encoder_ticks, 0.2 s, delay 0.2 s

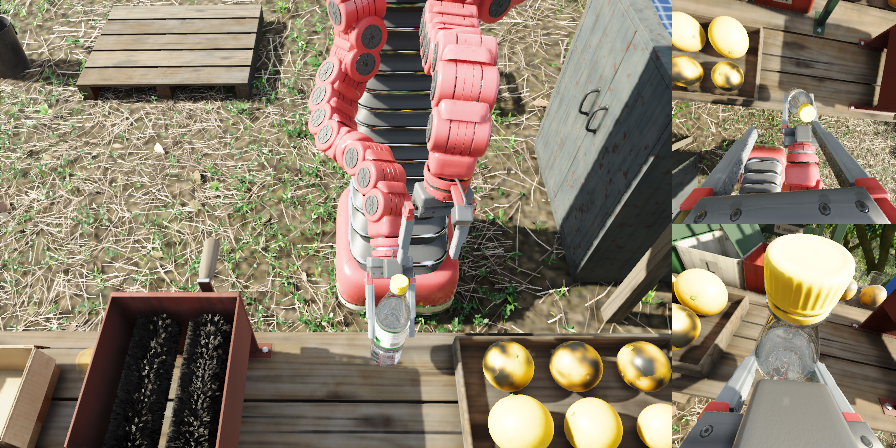R joints -31 6 24 23 18 -20 28, 751 -99 108, 84 2 -54, 9 -99 10, 61. L joints -61 32 27 7 -1 -37 -162, 693 -45 280, 21 -8 -98, 20 -97 12, 80. Torso joints 726. Camera 1175 -175 1008, -60 -3 -80, -1 100 -2
1701,2116,2320,2314,2255,1816,2365,61,1359,2409,2353,2131,2033,1632,204,80,726

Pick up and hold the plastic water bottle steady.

1667,2109,2304,2327,2186,1804,2407,57,1355,2404,2358,2125,2049,1644,207,80,726
